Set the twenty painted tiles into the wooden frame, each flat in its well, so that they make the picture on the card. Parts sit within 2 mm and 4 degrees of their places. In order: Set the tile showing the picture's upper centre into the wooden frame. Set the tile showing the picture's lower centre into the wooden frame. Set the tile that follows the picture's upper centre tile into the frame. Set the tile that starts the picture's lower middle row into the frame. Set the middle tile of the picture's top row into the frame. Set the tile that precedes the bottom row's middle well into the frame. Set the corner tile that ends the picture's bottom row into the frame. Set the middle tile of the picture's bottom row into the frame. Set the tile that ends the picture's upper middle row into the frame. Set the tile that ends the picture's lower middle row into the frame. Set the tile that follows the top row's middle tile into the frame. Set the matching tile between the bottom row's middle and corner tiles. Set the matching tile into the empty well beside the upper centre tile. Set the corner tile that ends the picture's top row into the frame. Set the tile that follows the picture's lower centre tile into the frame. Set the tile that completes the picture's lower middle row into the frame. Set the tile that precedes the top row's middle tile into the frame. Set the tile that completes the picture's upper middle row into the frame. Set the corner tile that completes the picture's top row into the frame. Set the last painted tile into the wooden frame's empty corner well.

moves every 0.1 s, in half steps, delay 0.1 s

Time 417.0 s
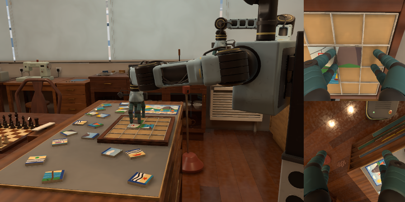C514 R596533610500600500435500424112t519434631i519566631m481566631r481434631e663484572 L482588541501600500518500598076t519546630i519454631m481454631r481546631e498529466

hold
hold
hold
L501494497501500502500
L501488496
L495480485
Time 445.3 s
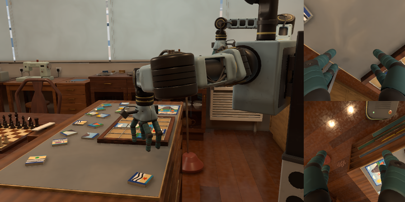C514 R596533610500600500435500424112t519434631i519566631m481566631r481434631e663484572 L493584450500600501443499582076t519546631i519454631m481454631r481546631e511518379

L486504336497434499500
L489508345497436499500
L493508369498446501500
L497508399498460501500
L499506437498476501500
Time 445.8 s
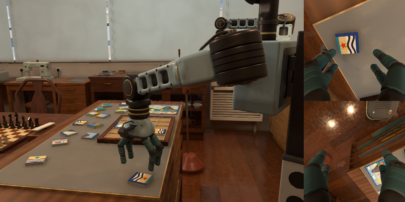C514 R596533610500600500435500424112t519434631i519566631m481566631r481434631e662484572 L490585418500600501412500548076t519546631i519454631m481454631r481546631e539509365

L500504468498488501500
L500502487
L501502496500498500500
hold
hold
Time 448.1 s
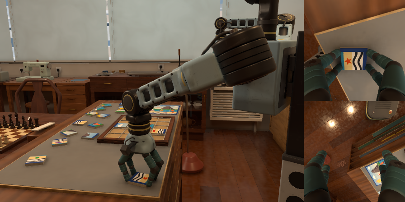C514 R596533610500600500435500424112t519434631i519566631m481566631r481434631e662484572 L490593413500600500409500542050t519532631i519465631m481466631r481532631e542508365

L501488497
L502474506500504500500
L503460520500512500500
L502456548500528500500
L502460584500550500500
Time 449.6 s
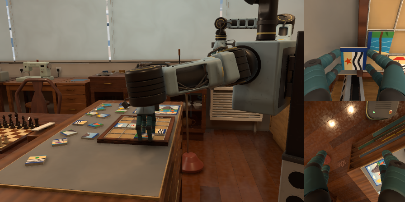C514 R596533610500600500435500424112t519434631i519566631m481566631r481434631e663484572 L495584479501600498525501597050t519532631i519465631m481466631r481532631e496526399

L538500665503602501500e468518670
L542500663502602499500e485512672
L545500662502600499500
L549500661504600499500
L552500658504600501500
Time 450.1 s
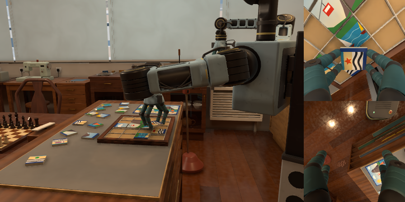C514 R596533610500600500435500424112t519434631i519566631m481566631r481434631e663484572 L503584515501600498585500553050t519532631i519465631m481466631r481532631e489530436

L554500651504598501500
L550502633504586501500
L542502604503570501500
L529502571503548501500
L515500537503528501500
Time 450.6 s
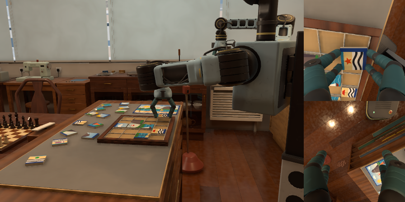C514 R596533610500600500435500424112t519434631i519566631m481566631r481434631e663484572 L514585544500600498600500491050t519532631i519465631m481466631r481532631e499529467

hold
L499500503
hold
L499500498502500499500
hold
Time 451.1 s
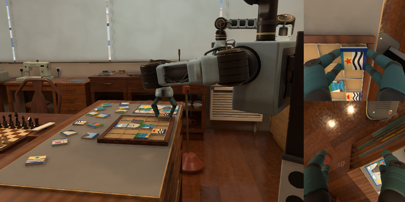C514 R596533610500600500435500424112t519434631i519566631m481566631r481434631e663484572 L515585548500600499598500483050t519532631i519465631m481466631r481532631e502529472

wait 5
L501498496
hold
hold
hold
L499506496
L498512494
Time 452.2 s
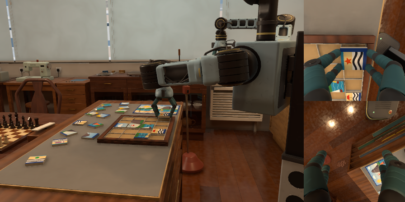C514 R596533610500600500435500424112t519434631i519566631m481566631r481434631e663484572 L515585547500600500598500482050t519532631i519465631m481466631r481532631e502529472

L496516495500502500500
L498516494
L499512496
L499508496
hold
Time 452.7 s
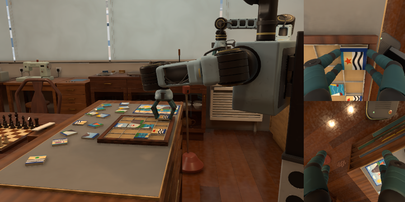C514 R596533610500600500435500424112t519434631i519566631m481566631r481434631e663484572 L514588547500600500598500482050t519532631i519465631m481466631r481532631e502530471

hold
L501500497
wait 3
Lt500491498i499516497m499516497r499485497
Lt500497499i500505499m500505499r500495499
Lt500501500i500499500m500499500r500501500
Lt500503500i500497500m500497500r500503500
Lt500503500i500497500m500497500r500503500
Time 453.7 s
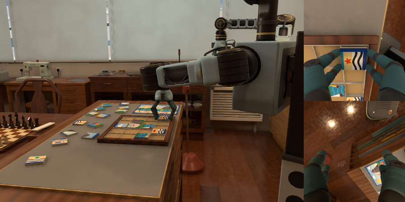C514 R596533610500600500435500424112t519434631i519566631m481566631r481434631e663484572 L514589547500600500598500482054t519533630i519463631m481464631r481533631e502531471

hold
Li500501500m500501500r500502500
Lm500501500r500502500
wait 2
Lt500510500i500491500m500491500r500513500
Lt500510501r500515500
Lr500515500
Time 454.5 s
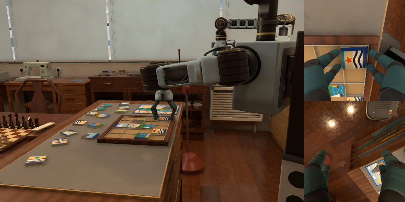C514 R596533610500600500435500424112t519434631i519566631m481566631r481434631e663484572 L514589547500600500598500482065t519540630i519460631m481459631r481541631e502531471

Lr500504500
Lt500502500r500498500
hold
hold
hold
L508498497501498502500
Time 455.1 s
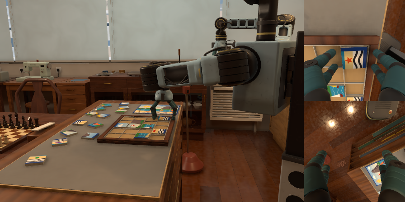C514 R596533610500600500435500424112t519434631i519566631m481566631r481434631e663484572 L514589547500600500598500482076t519546631i519454631m481454631r481547631e502531471

L512496498
L514496497
L511498496502498499500
L509498497
L507498496
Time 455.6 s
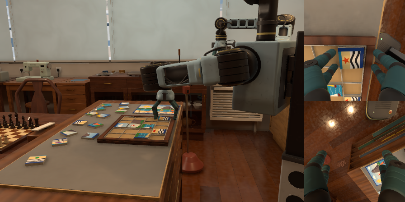C514 R596533610500600500435500424112t519434631i519566631m481566631r481434631e663484572 L516589547499600500598501483076t519546631i519454631m481454631r481547631e502531471

L507498496500500500500
L507500496
hold
hold
hold
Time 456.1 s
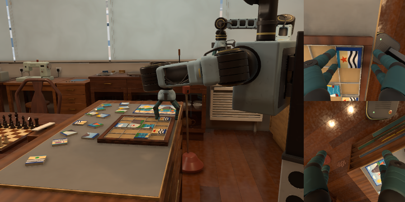C514 R596533610500600500435500424112t519434631i519566631m481566631r481434631e663484572 L517589547500600500599500483076t519546631i519454631m481454631r481547631e502531471

hold
L499482498
L499464498
L501438497
L501422496
L501418496
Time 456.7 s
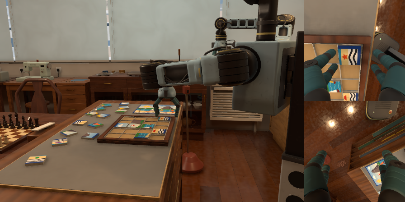C514 R596533610500600500435500424112t519434631i519566631m481566631r481434631e663484572 L517584547500600500599500483076t519546631i519454631m481454631r481547631e502529471

L501424496
L501442497
L499460498
L499478498
hold
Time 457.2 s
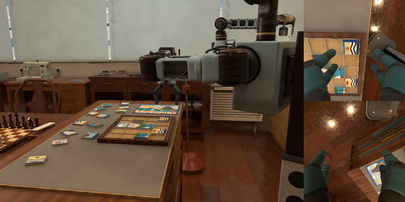C514 R596533610500600500435500424112t519434631i519566631m481566631r481434631e663484572 L517569547500600500599500483076t519546631i519454631m481454631r481547631e502522472

hold
hold
B500500499
B502502492
B505505478
B508507461
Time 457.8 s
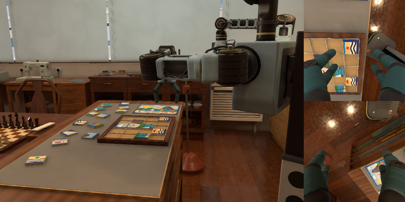C514 R597533610500600500435500424112t519434631i519566631m481566631r481434631e663484572 L518568548500600500598500482076t519546631i519454631m481454631r481547631e501521473

B511510448
B513512438
B515513432
B515513430
B515512432
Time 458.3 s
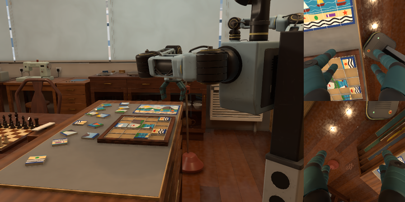C514 R618533610500600500421500439112t519434631i519566631m481566631r481434631e675484559 L528568564500600500593500463076t519546631i519454631m481454631r481547631e497521494

B513511439
B511510449
B508507462
B504504478
hold
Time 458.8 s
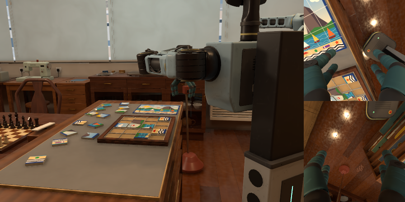C514 R639533605500600500410500456112t519434631i519566631m481566631r481434631e685484543 L542568579500600500583500444076t519546631i519454631m481454631r481547631e497521517

hold
hold
hold
hold
L494500494
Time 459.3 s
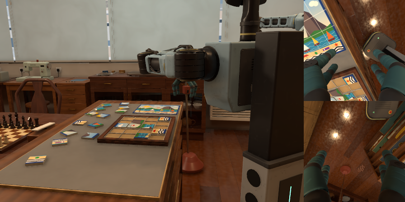C514 R641533604500600500409500458112t519434631i519566631m481566631r481434631e685484542 L543568580500600500582500443076t519546631i519454631m481454631r481547631e497521518

L487500486500498500500
L467502465500496500500
L445504445499492498500
L418508421499488498500
L399510404497484499500
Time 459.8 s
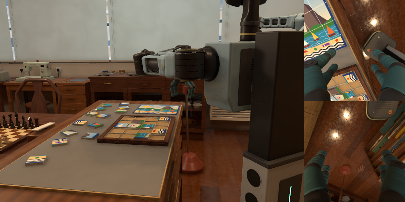C514 R641533604500600500409500458112t519434631i519566631m481566631r481434631e685484542 L538568575500600501584500445076t519546631i519454631m481454631r481547631e491522515

L386512391498482501500
L382514386498482501500
L382514384498482501500
L382514384498482501500
L380514385498482501500
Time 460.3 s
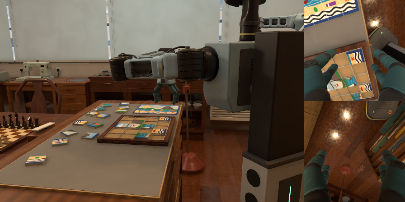C514 R641533604500600500409500458112t519434631i519566631m481566631r481434631e685484542 L515571554500600501590500456076t519546631i519454631m481454631r481547631e470525491

L380516385498482501500
L380516385496482499500
L380514385496482499500
L382514384498482501500
L382514384498482501500
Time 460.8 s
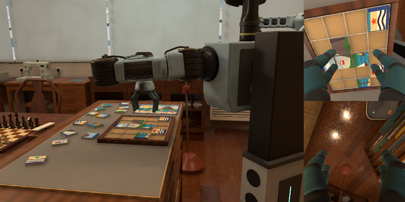C514 R640533604500600500409500458112t519434631i519566631m481566631r481434631e685484542 L489574529501600501595500468076t519546631i519454631m481454631r481547631e462524458

L382514384498482501500
L381514387498482501500
L381514387499482503500
L381514387499482503500e544482407
L382514384498482501500e543486424
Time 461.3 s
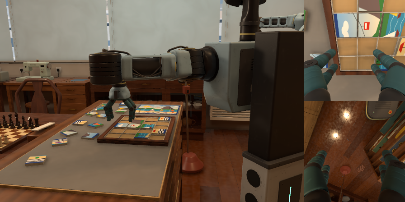C514 R640533604500600500409500458112t519434631i519566631m481566631r481434631e685484542 L464578505501600501598499481076t519546631i519454631m481454631r481547631e468518429

L382514386498482501500
L382514386498482501500
L382514386499482503500
L382514386499482503500
L382514386499482503500
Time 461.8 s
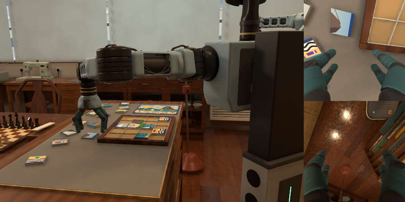C514 R640533604500600500409500458112t519434631i519566631m481566631r481434631e685484542 L438581481501600500600499494076t519546631i519454631m481454631r481547631e476515416

L382514384499482503500e498508501
L382514386501482502500
L387514393499482503500
L398512402499484503500
L420510422499488503500
